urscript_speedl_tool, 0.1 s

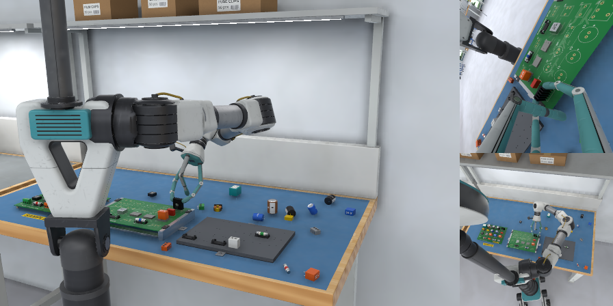R -188 518 1449, -30 70 -65, 30 71 63, 54, tips 0 53 154, 22 10 202, -21 10 202. Base. Camera 599, -1 25 97, 100 2 0

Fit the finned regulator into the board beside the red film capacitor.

speedl(in_tool([0.008, 0.005, 0.008, 0.00, 0.00, 0.00]), a=5)
rq_move(198)
set_thumb([0.000, 0.000, 0.000])
set_index([0.000, 0.000, 0.000])
set_middle([0.000, 0.000, 0.000])
set_base([0.000, 0.000, 0.00])
